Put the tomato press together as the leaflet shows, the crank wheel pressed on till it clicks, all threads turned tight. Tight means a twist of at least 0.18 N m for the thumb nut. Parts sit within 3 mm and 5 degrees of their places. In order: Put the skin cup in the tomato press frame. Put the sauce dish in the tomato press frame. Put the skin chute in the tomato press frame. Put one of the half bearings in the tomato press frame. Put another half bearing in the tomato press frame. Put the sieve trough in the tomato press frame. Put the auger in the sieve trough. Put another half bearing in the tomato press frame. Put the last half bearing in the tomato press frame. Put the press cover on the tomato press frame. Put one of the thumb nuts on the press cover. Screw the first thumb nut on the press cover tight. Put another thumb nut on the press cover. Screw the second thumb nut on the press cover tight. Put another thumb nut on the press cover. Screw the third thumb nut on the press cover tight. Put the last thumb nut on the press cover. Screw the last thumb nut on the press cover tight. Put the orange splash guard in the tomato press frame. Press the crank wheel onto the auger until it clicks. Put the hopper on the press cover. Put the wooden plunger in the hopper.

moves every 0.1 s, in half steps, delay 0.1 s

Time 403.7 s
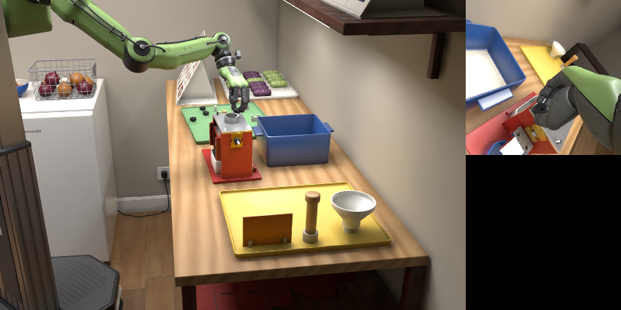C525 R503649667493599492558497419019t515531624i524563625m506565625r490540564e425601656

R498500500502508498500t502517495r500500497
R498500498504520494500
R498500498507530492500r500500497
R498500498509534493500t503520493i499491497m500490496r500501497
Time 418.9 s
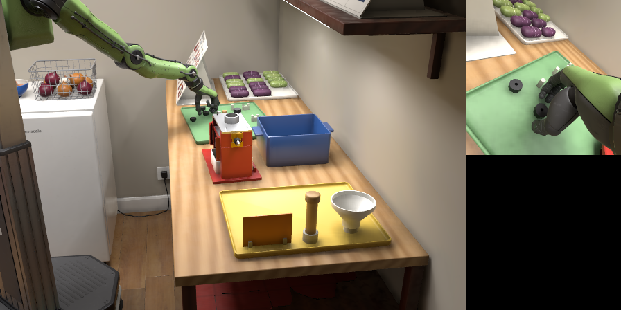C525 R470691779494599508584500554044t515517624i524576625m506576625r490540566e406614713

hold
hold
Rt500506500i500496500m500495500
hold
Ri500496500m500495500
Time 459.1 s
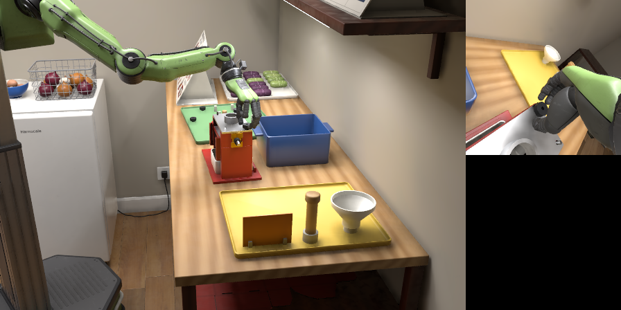C525 R509649630495600492565497424035t515522624i524572625m506572625r490540566e422605637

Rt500502500i500497500m500498500
Rt500504500i500495500m500495500
Ri500495500
Rt500504500i500495500m500495500
Rt500503500i500495500m500495500
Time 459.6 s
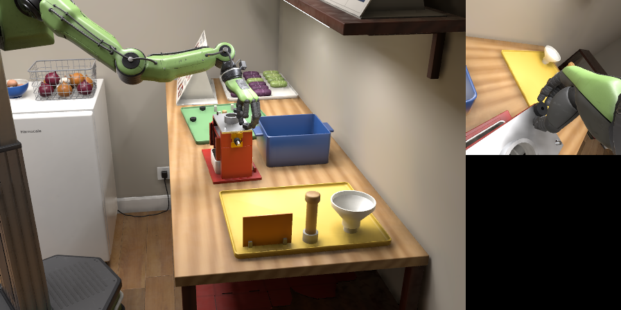C525 R509649630495600492565497424026t515526624i524566626m506568625r490540566e422605637

Rt500503500i500494500m500498500
Rt500503501i500499500m501500500
Rt500503500
Rt500504500
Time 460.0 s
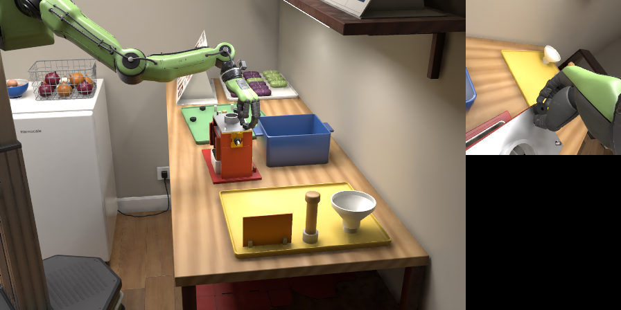C525 R509649630495600492565497424022t515529625i524565626m506567626r490540566e422605637

Rt500506500
Rt500501500i500498500m500498500
Rt501508498i499493498m499494498r500500499
Rt502517494i498488497m499489496r500500497
Rt503526490i498484495m499485494
Ri498486495m499487494r500500497
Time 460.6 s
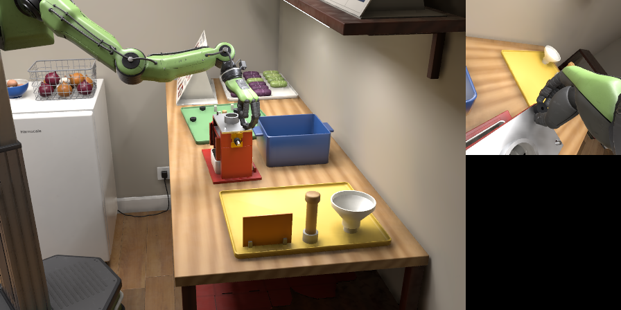C525 R509649630495600492565497424018t515532624i524563626m506566625r490540563e422605637

R498498500504510497500t502526489i498485495m499486494r500500497
R498498500509524491500
R498498498512532486500r500500497
R496498499512534486500t503520493i498489497m501489496r500501497
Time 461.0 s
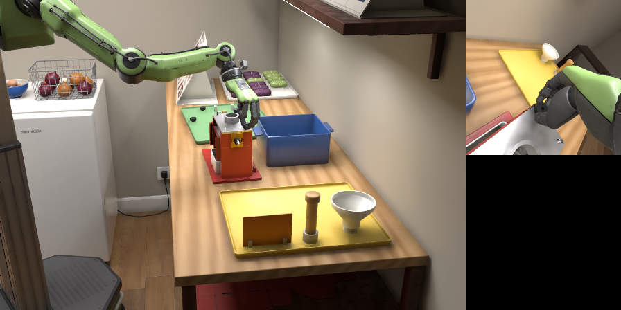C525 R509649630499600496556498417017t514532624i525562625m505566625r490540561e422605637

R496498499510534487500i497490497
R496498499510532487500t506519493r500501497
R496500499510532487500t507522492i497489496m499487495r500501498
R494500499510534487500t509525491i497487496m499486495
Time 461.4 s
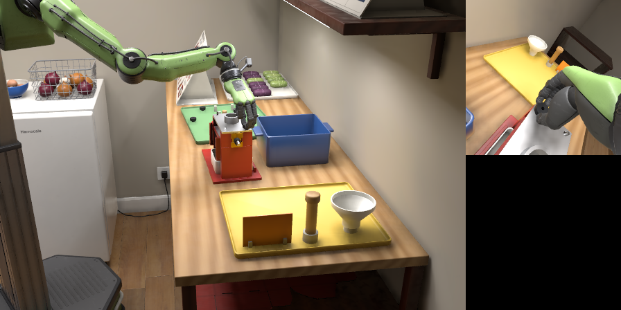C525 R509649630509600503535500406017t511532624i524562626m507566625r490542557e422605637

R494500499511536489500t510526490i497487495m499485494r500501499
R494500499511536489500t511526490r500501499
R494500499511536490500
R494500499511534492500
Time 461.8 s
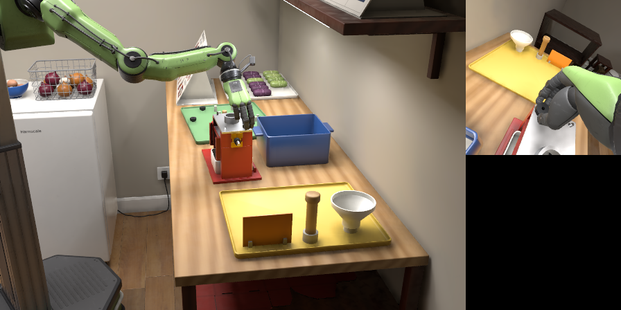C525 R510649630520598507511505401016t510533624i525561626m506566625r490543556e423604639

R494500501507524495500t513526490
hold
Rt515526489i496487495m499485495
hold
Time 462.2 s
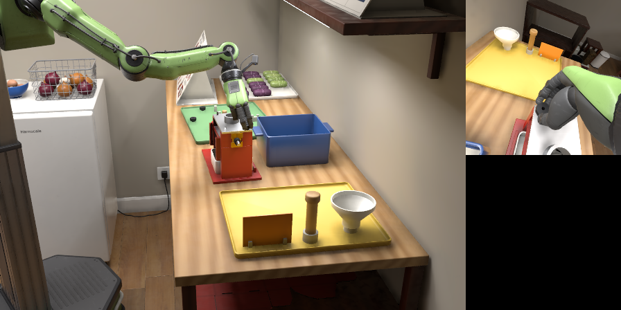C525 R510649630524597508498509400016t509533624i525561625m507566625r490543556e424603640

Rt514523492i497489496m499488496
Rt506510498i499495499m500495499
Rt499500500i501500500m501500500
Rt499498500i500502500m500502500
Rt500497500i499503500m500503500
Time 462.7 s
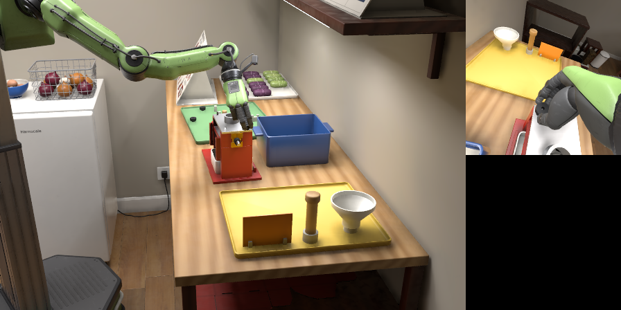C525 R509649630524597508498509400018t509531624i526562626m507567625r490543556e424603640

Rt500496500i499504500m500503500
Rt503491500i500508499m500508500r500499504
Rt504493500i499508499m500505500r500499505
R500498500t505495500i498506499m500501500r500499506
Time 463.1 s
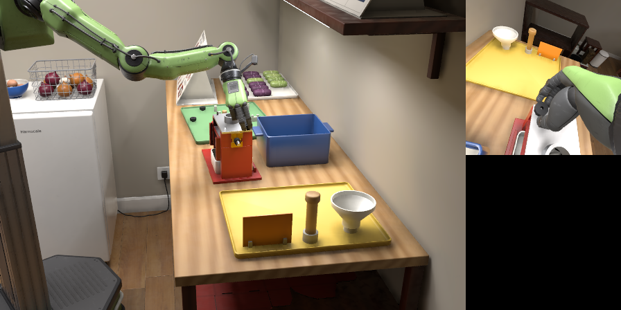C525 R509649630524597508497509400031t510525624i526569626m507573625r490542557e424603640

Ri498501500r500499505
Rr500499505
R500500500496490503500r500499504
R500498500493476507500
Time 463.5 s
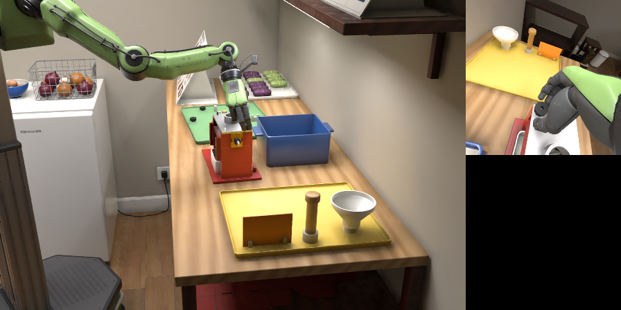C525 R509649630523597508498509400035t514522624i524572625m507572625r490541564e424603640

R502500502491468509500
R502498502489466510500
R502500502489466511500
R502500502490466513500
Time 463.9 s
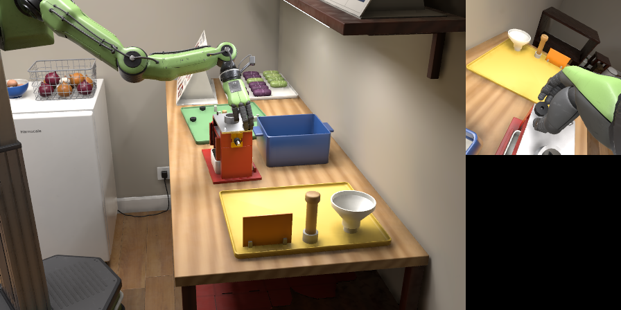C525 R509649630515599506521503402035t514522624i524572625m507572625r490541566e423604638

R502500502490466513500
R502498502490468513500
R503498504490468513500
R503500504490468513500
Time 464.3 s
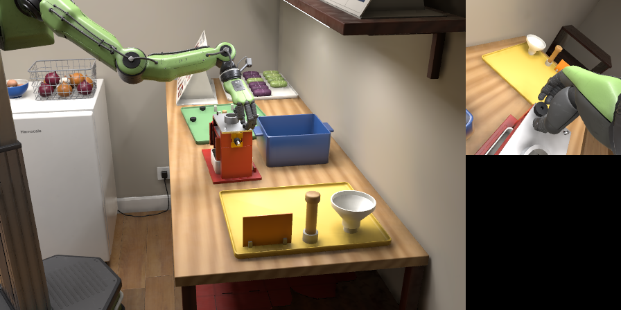C525 R509649630503600500546499411035t514522624i524572625m507572625r490541566e423604637

R503500504490466513500
R502500502489468511500
R502500502491478507500
hold
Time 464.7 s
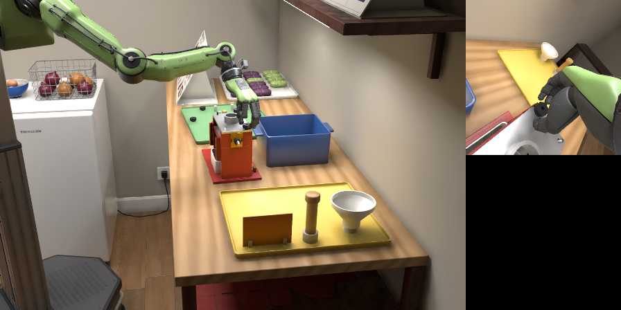C525 R509649630496600493563497423035t514522624i524572625m507572625r490541566e422605637

hold
R500500502500500500500t501501500i500498500m500498500
Rt501504500i500495500m500496500
Rm500496500
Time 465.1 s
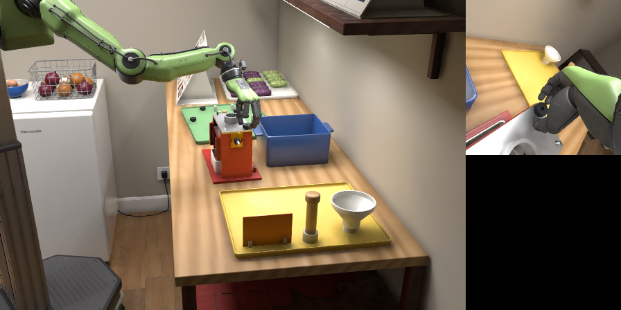C525 R509649630495600492565497424032t515523624i524570625m507571625r490541566e422605637

Ri500495500m500496500
Rt500503500i500495500m500496500
Ri500495500m500496500
Rt500503500i500499500m499500500
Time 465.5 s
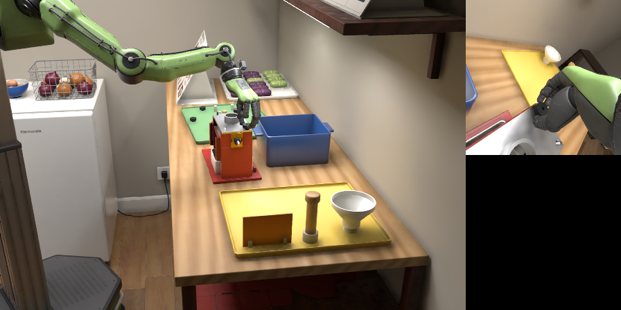C525 R509649630495600492565497424024t515527624i524565626m507567625r490541566e422605637

Rt500503501i500501500
Rm500501500
Rt500504500
Rt500506500
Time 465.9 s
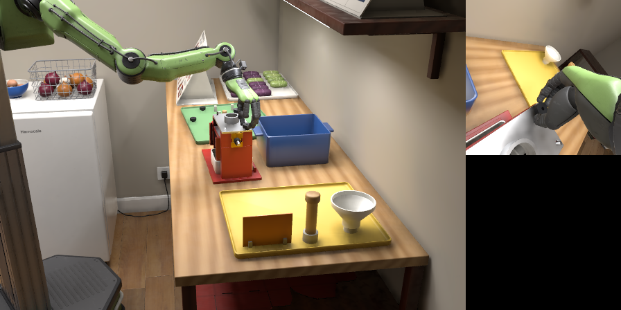C525 R509649630495600492565497424022t515530625i524566626m507568625r490541566e422605637

Rt500504499i500497499m500499499
Rt501513496i499492498m499493498r500500499
Rt502522492i498488497m499489496r500500497
R500500500500502500500t502527489i498486495m499487495
R498498498503512496500r500500497
R498498498509524491500i498486495m500488495r500500497
R497498496511530489500
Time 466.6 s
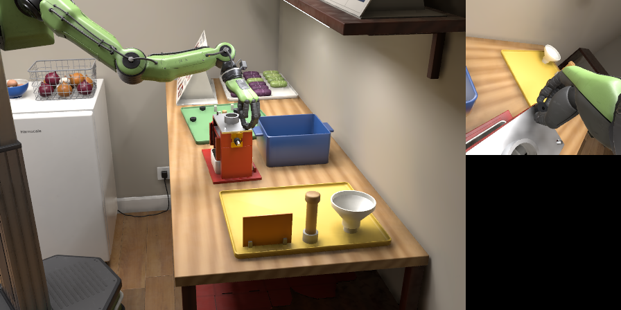C525 R509649630497600494560497420017t515533624i524564625m505566625r490541562e422605637

R496498497510532487500i498487496r500500497
R496498497510534487500
R494498497510534487500t505525490m499486495r500501497
R494498497510534487500
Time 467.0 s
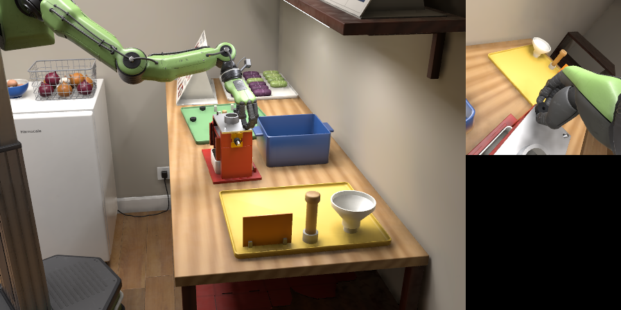C525 R510649630506600502540499408017t512533624i524562625m506567625r490541559e423605638

R494498497510534487500t508525490i498489496r500501498
R492498497511536489500
R492498497511536489500t511526490r500501499
R492498499511536489500
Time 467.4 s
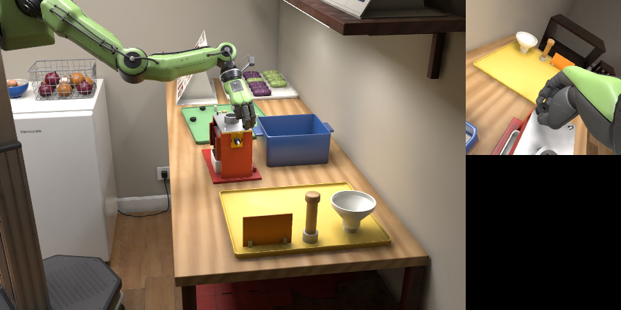C525 R510649630517598507517504402016t509533624i525561625m506567625r490542557e423604639

R494498499511536490500t513525490m500485494r500501499
R494498497507526495500
Rt515525490i496490496
hold
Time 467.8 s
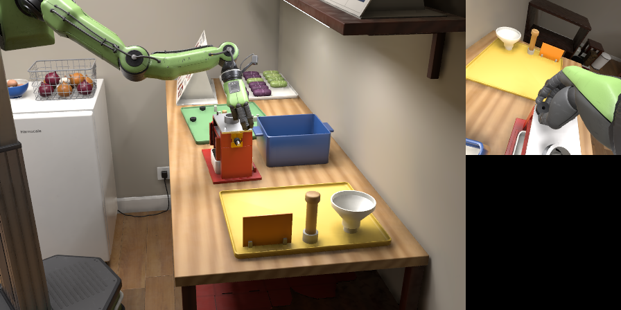C525 R510649630524597508499509400015t508534623i526561625m506567625r490543556e424603640

Rt516525490m499484494
Rt514522492i497491497m499486495
Rt506509498i498496499m500494499
Rt499500500i500501500m501500500
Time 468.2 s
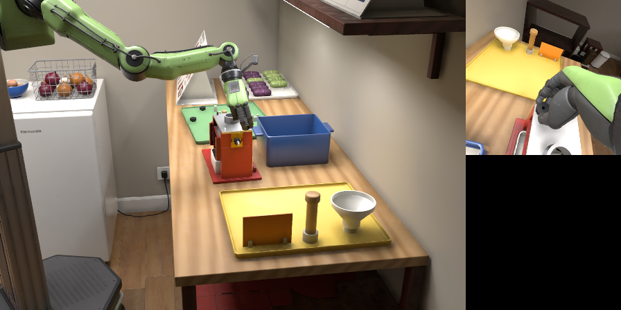C525 R510649630524597508499509400015t509534623i525561625m505567625r490543556e424603640

Rt500498500i500502500m501502500
Rt500497500i500503500m500503500
Rt501497500i500503500m500504500
Rt503490500i499507500m500506500r500499504
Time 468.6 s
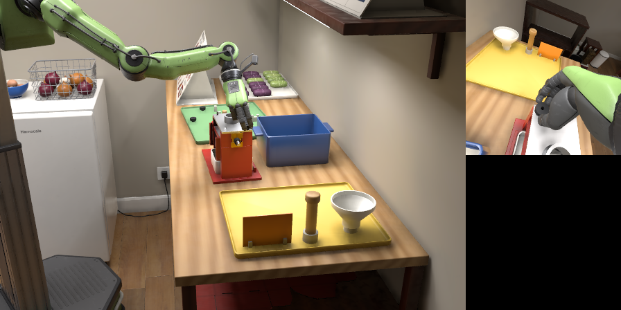C525 R509649630524597508497509400023t508530624i526565625m506571625r490543556e424603640

Rt505491500i499508500m500503500r500497506
Rt505494500i498505500m500499500r500498508
Rm500498500
Rt502500500r500500504
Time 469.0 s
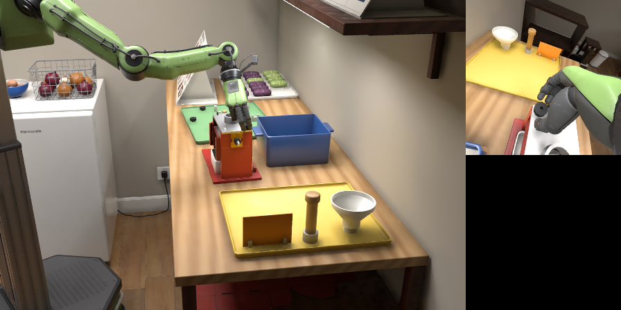C525 R509649630524597508497509400036t513522624i525572625m506573625r490540563e424603640

hold
hold
R500494502r500500501
R500486502
